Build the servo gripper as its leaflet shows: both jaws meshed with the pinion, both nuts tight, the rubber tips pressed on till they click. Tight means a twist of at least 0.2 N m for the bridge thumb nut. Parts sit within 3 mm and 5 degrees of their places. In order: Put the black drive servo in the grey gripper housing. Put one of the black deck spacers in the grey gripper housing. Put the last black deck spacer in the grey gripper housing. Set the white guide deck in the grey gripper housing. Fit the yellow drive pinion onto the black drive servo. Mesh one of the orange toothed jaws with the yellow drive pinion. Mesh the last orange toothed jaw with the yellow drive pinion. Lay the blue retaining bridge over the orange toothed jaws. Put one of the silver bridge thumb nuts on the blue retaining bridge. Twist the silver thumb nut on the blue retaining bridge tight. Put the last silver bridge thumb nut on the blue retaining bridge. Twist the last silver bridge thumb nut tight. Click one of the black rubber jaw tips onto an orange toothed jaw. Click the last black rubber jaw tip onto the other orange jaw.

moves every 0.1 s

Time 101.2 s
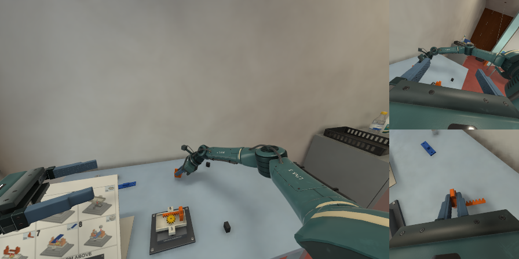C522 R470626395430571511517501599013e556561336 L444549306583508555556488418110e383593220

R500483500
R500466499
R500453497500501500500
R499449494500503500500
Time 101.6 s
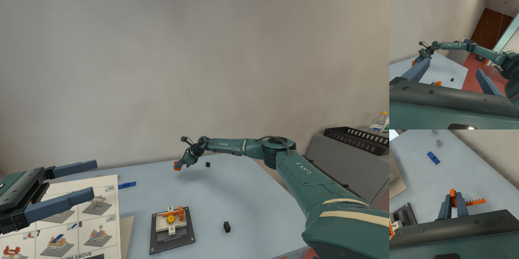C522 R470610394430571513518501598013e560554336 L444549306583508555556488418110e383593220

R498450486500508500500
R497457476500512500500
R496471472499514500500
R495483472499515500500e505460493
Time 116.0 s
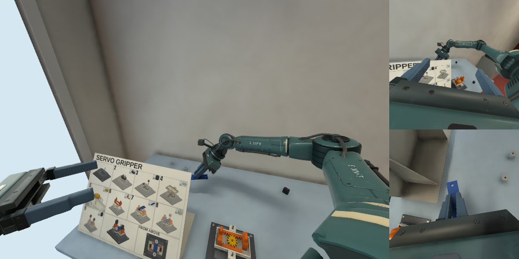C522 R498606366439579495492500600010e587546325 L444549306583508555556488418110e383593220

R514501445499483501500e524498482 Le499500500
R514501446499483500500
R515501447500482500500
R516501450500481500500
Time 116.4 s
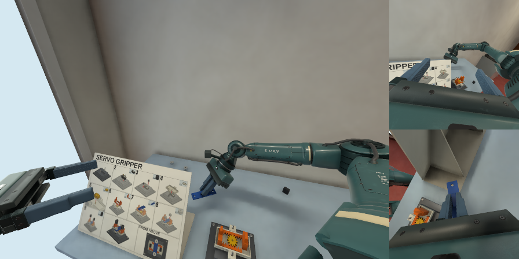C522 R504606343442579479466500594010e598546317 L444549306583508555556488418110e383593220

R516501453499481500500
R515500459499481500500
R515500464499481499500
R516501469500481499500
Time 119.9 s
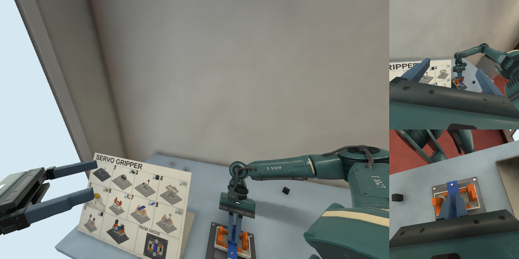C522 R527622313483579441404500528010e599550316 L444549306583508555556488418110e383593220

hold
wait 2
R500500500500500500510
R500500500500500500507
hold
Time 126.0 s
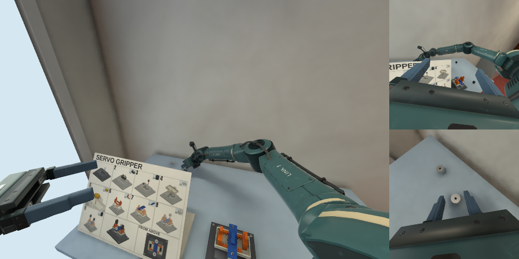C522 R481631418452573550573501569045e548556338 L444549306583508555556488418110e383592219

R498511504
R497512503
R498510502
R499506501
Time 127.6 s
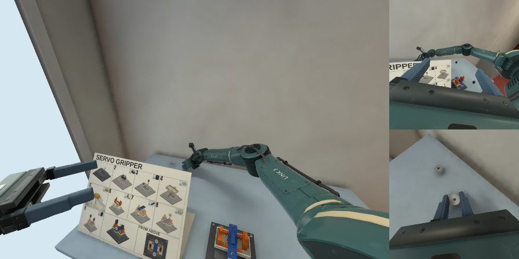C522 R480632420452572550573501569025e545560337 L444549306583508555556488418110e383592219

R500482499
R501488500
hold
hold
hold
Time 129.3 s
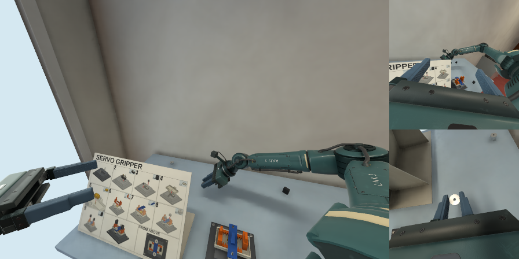C522 R507617366432572514520500598025e599549315 L444549306583508555556488418110e383592219

R525491449499482500500
R525492450500482500500
R524493451500482501500
R524494453499483501500
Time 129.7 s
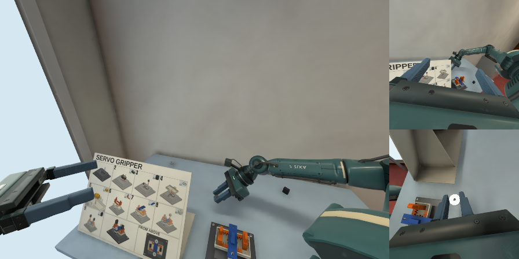C522 R518614344431572495494500600025e610548301 L444549306583508555556488418110e383592219

R521495459499486500500e515501471
R518496465500488500500e512503475 Le500502502
R514499472500491500500e509501478
R511503479499495500500e506499485
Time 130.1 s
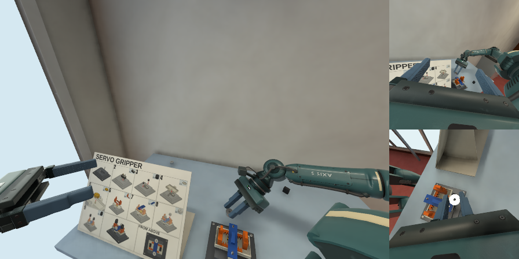C522 R526611328432572483476500597025e616548290 L444548306583508555556488418110e383592220

R508507486e504500490
R505508492500499500500
R503507496
R501506498
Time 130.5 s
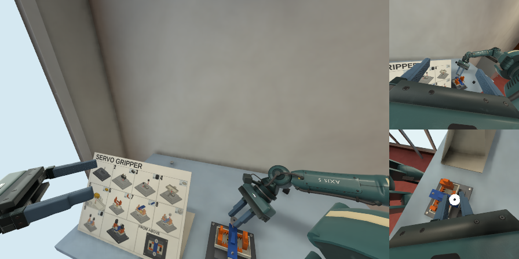C522 R529615324433571481474501597025e617548287 L444548306583508555556488418110e383592220

hold
hold
hold
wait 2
R500503501
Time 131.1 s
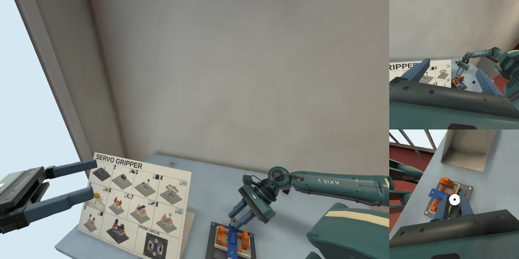C522 R529615324433572481474501597025e617547287 L444548306583508555556488418110e383592220

R500505501
R500506501
R500506500
R500504500
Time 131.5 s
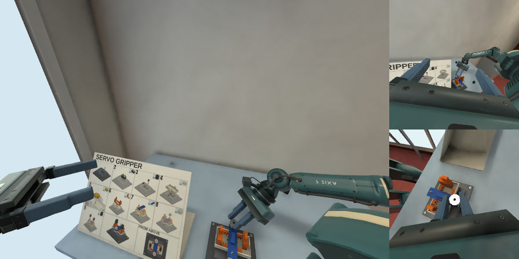C522 R529618324433571481474501597025e616548289 L444548306583508555556488418110e383592220

hold
hold
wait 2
R500502500500500499510
R500502500500500499509
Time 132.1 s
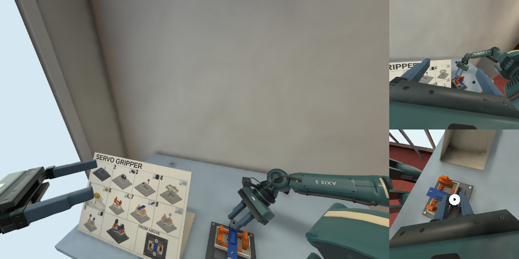C522 R529618324433572481474501597030e616548289 L444548306583508555556488418110e383592220

hold
hold
R500500500501500498500
R500501501502500493500
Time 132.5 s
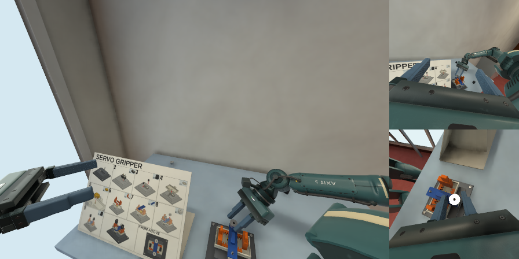C522 R529618324434573482474501597034e616547289 L444548306583508555556488418110e383592220

R499501500503500488500
R499501499504500485500
R500501500504500484500
R501501500504500483500
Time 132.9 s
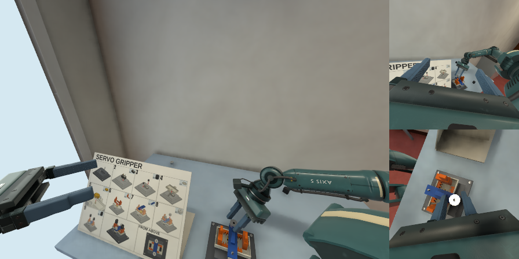C522 R528619324451586486474501597034e615547293 L444548306583508555556488418110e383592220

R501501501505500483500
R501501501505500483500
R502500500504500483500
R502500501504500485500
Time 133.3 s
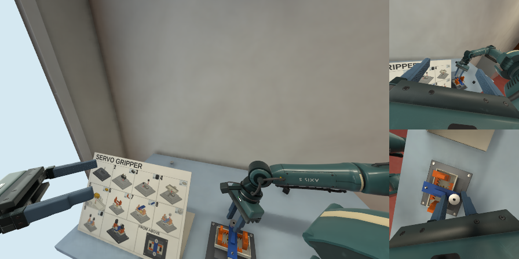C522 R529619324475597492474501597034e610547301 L444548306583508555556488418110e383592220

R502500501504500487500
R502500500503500489500
R501500500502500491500
R501501500502500493500
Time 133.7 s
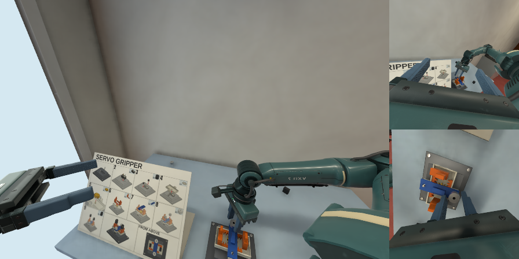C522 R530619325492600497474501597034e605548308 L444548306583508555556488418110e383592220

R501501501502500494500
R500500500501500495500
R500500500500500497500
R500500500500500498500e498496505
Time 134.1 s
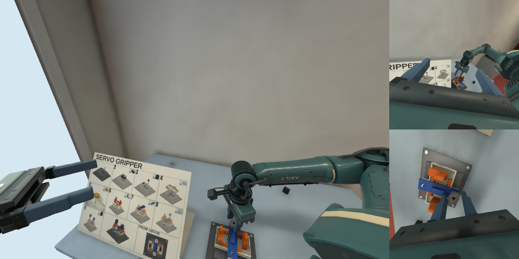C522 R530619325500600499474501597034e603549312 L444548306583508555556488418110e383592220

hold
R500500500
hold
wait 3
R500500500500500500497
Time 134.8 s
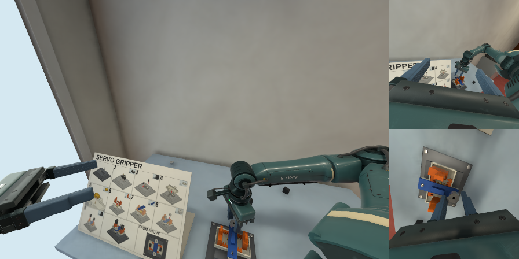C522 R530620325501600499474501597034e602548312 L444548306583508555556488418110e383592220

R500500499500497500500
R500500499499481500500
R500499500500463500500
R500500500500456500500
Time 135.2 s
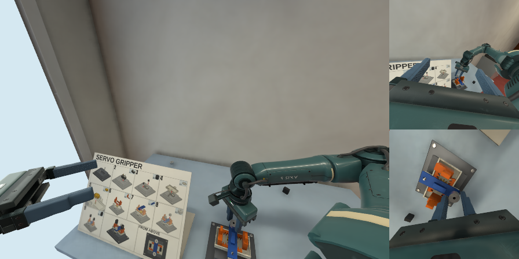C522 R530620324501600499447501585031e602548312 L444548306583508555556488418110e383592220

R500500500500455500500
R500500500500454500500
R500500500500454500500
R500500500500454500500
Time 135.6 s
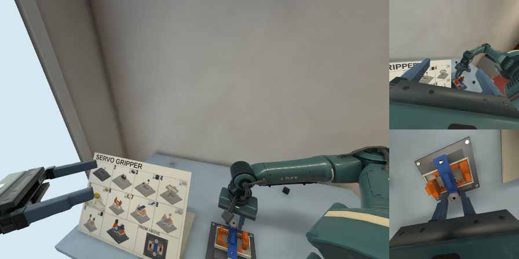C522 R530620324501600499405501531031e602548312 L444548306583508555556488418110e383592220

R500500500500455500500
R500500500500455500500
R500500500500455500500e500497501
R500500500500455500500
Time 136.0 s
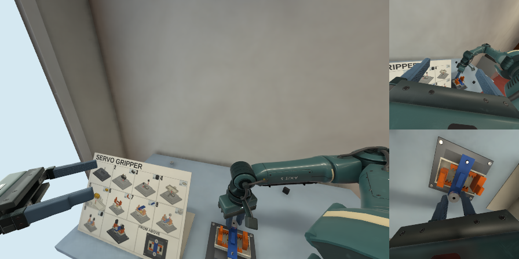C522 R530620324501600499407500463031e602548312 L444549306583508555556488418110e383593219

R500500501500458500500
R500500500500474500500
R500500500500491500500
hold
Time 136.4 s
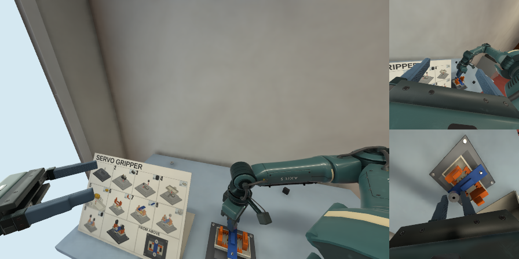C522 R530620324501600499429500429031e602548312 L444549306583508555556488418110e383593219

R500500500500500500482
hold
hold
hold
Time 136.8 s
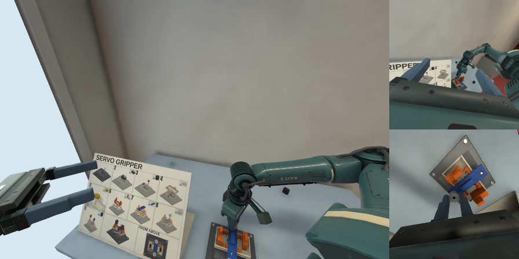C522 R530620325501600499429500429023e602548312 L444549306583508555556488418110e383593219

hold
hold
R500500500500523500500
R500500500500546500500
R500500500500554500500
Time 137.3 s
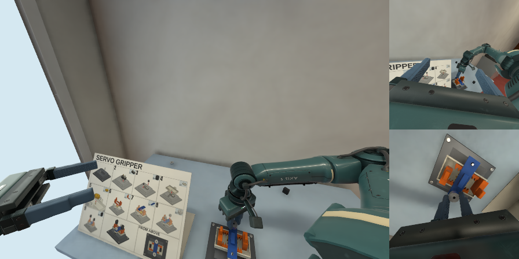C522 R530620325501600499406500467024e602548312 L444549306583508555556488418110e383593219

R500500500500555500500
R500500500500554500500
R500500500500554500500e500498501
R500500500500554500500
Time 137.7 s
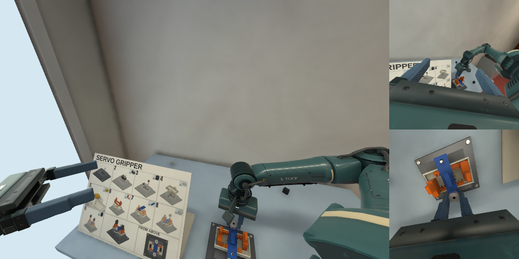C522 R530620325501600499412501547023e602549312 L444549306583508555556488418110e383593219

R500500500500554500500
R500500500500554500500
R500500500500554500500
R499500500500554500500
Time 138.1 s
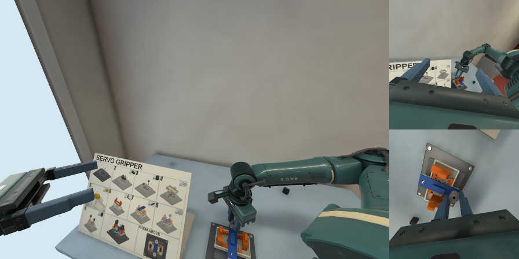C522 R530620325501600499475501597023e602549312 L444549306583508555556488418110e383593219

R499500500500554500500
R499500500500554500500e500498502
R500500500500554500500
R500500500500555500500
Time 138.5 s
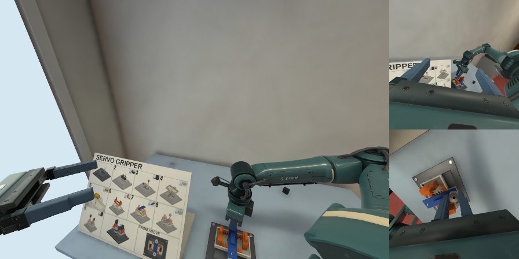C522 R530620324500600499554501584023e602548312 L444549306583508555556488418110e383593219

R500500500500554500500
R499500500500554500500
R499500500500554500500
R500500500500554500500
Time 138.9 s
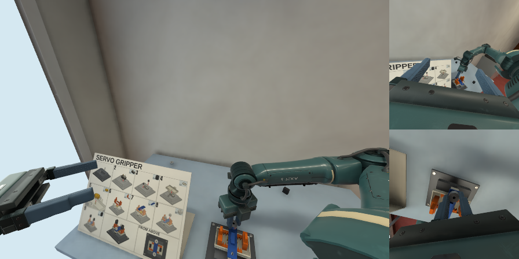C522 R530620324500600499599500517023e602549312 L444549306583508555556488418110e383593219

R500500500500555500500
R500500500500555500500e500497502
R500500500500554500500
R500500500500554500500
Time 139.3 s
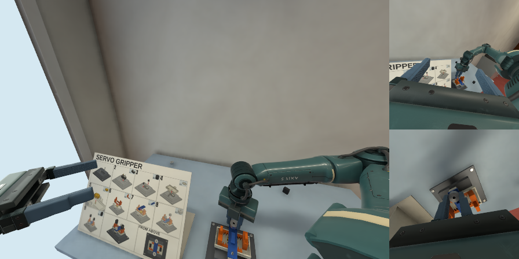C522 R530620324500600499579499438023e602548312 L444548306583508555556488418110e383593220

R500500500500554500500
R500500500500554500500
R500500500500551500500
R500500500500531500500
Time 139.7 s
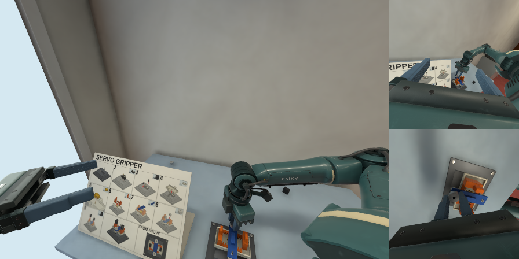C522 R530620324500600500515499401023e602549312 L444548306583508555556488418110e383593220

R500500500499511500500
hold
R500500500500500500500
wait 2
R500500500500500500510
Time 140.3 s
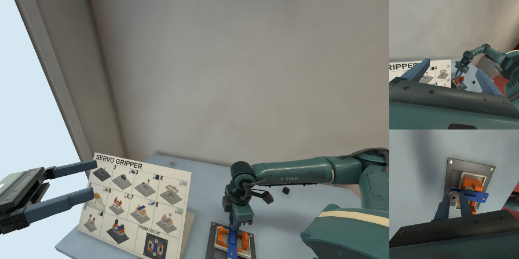C522 R530620325500600499511499401023e602549312 L444548306583508555556488418110e383593220

R500500500500500500508
hold
hold
R500500500500496500500
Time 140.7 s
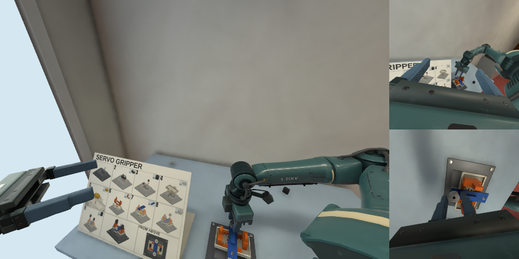C522 R530620325500600499511499401031e602549312 L444548306583508555556488418110e383593220

R500500500500477500500
R500500500500458500500
R500500500500449500500
R500500500500448500500e499497502
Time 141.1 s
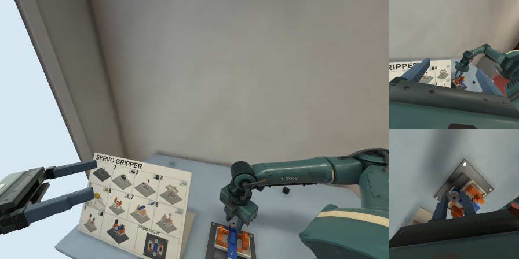C522 R530620324500600499568499427031e602549312 L444548306583508555556488418110e383593220

R500500500500448500500
R500500500500447500500
R500500500500447500500
R500500500500448500500
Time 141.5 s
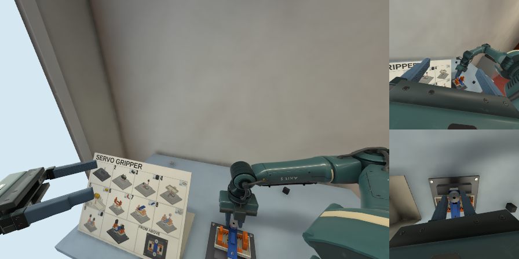C522 R530620325501600499600499498031e602549312 L444549306583508555556488418110e383593219

R500500500500448500500
R500500500500447500500
R500500500500448500500
R500500500500447501500
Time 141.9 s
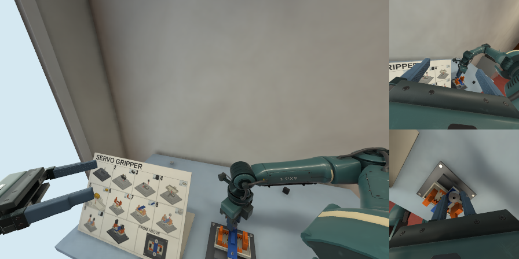C522 R530620324501600499571500571031e602549312 L444549306583508555556488418110e383593219

R500500500500447501500e500497501
R500500500500448500500
R500500500500447500500
R500500500500447500500
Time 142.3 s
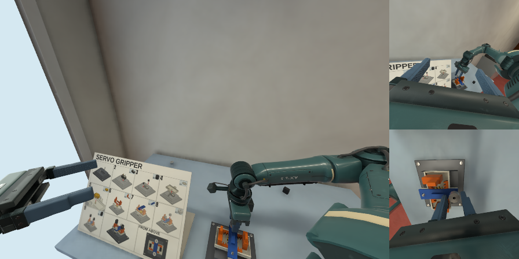C522 R530620324501600499498501600031e602548312 L444548306583508555556488418110e383592220

R500500500500448500500
R500500500500448500500
R500500500500448500500
R500500500500447500500
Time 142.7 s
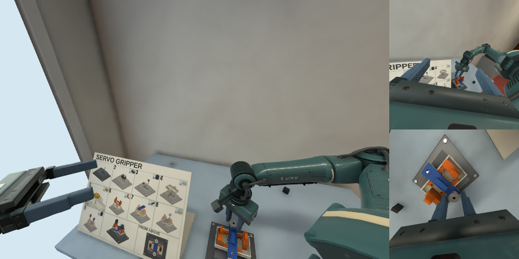C522 R530620324501600499427501568031e602548312 L444548306583508555556488418110e383592220

R500500500500447500500e499497502
R500500500500448500500
R500500500500447500500
R500500500499447500500
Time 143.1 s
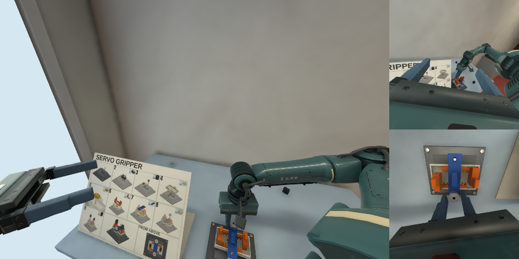C522 R530620324501600499400501494031e602548312 L444549306583508555556488418110e383593220

R500500500500448500500
R500500500500451500500
R500500500500469500500
hold
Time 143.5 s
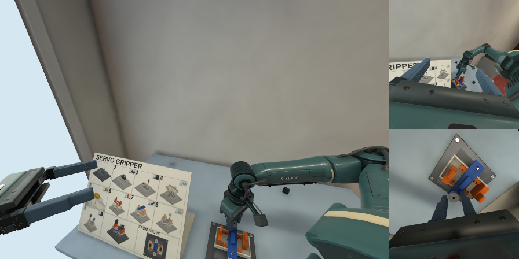C522 R530620325501600499419500441031e602548312 L444549306583508555556488418110e383593219

hold
R500500500500500500481
hold
hold
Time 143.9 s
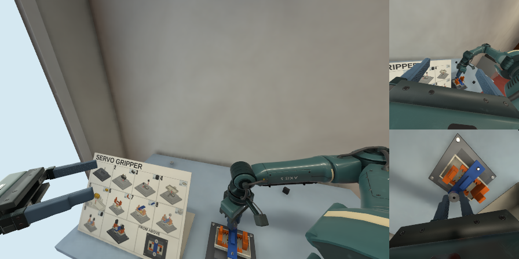C522 R530620325501600499420500441024e602548312 L444549306583508555556488418110e383593219

hold
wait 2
R500500500500523500500
R500500500500545500500
R500500500500552500500e500498501
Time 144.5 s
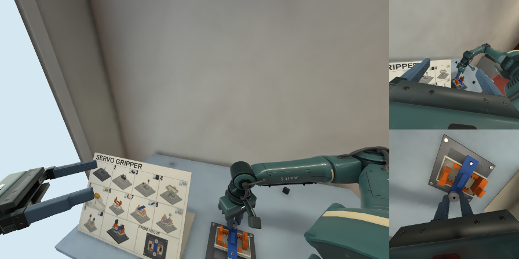C522 R530620325501600499404500471024e602548312 L444549306583508555556488418110e383593219

R500500500500552500500
R500500500500552500500
R500500500500553500500
R500500500500553500500
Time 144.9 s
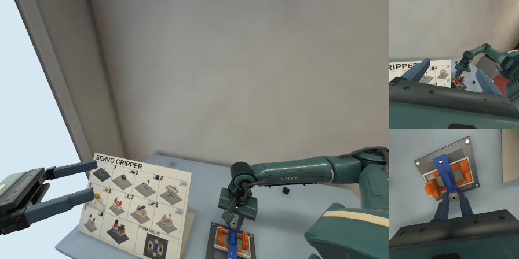C522 R530620325501600499413501549024e602549312 L444549306583508555556488418110e383593219

R500500500500552500500
R500500500500552500500
R499500500500553500500e499498502
R499500500500553500500
